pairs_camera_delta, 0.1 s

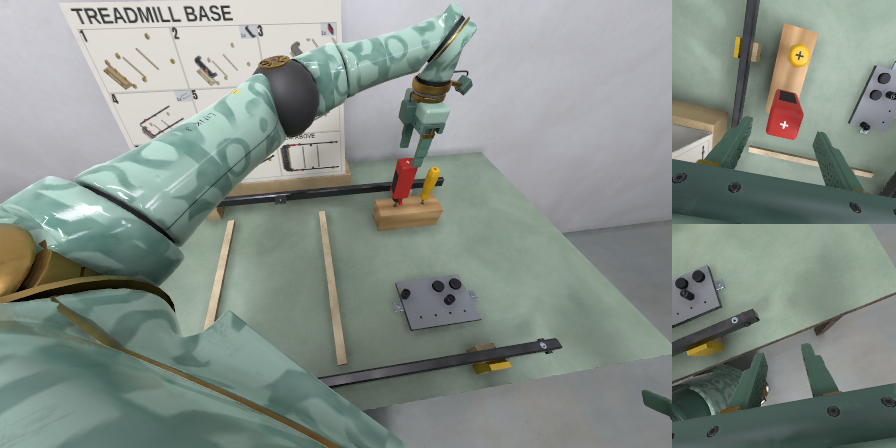R 472 249 311, 2 18 98, 100 2 -2, 40. L 178 -171 531, -1 63 77, 16 76 -63, 70. Base. Head 32 50. Camera 551, 0 -64 -77

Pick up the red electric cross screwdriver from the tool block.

R: position x=+0 y=+0 z=+0 | L: position x=+0 y=+7 z=+9 | base forward=+0 left=+0 turn_left=+0.0 | head pan=-0.1 tilt=+0.0
